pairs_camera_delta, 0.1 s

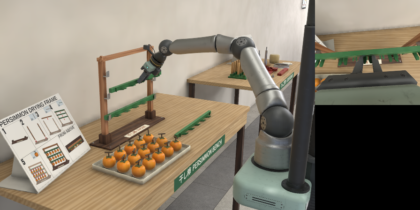R -80 -125 1863, -55 64 53, 50 -26 83, 25. Base. Camera 714, 0 -96 -29

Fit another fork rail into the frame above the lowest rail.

position x=-16 y=-1 z=+8 rotation rx=+0.0 ry=+0.0 rz=+0.0 grip=-25 | base forward=+0 left=+0 turn_left=+0.0
